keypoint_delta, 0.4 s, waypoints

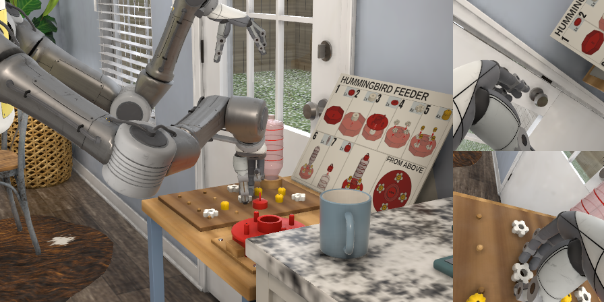R 38 482 1476, 0 100 0, 14 0 99, 27, tips 15 27 134, 26 70 135, 7 69 136, -11 44 71. L 33 196 1785, 12 95 30, -97 18 -18, 104, tips 9 10 133, 25 -112 135, 6 -113 135, -11 -113 131. Base. Camera 508, 0 25 97, 100 1 0

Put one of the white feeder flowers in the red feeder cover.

R501483497500500517497500484t501513497i499495499m500494498r500500495 L500500500 B500500500
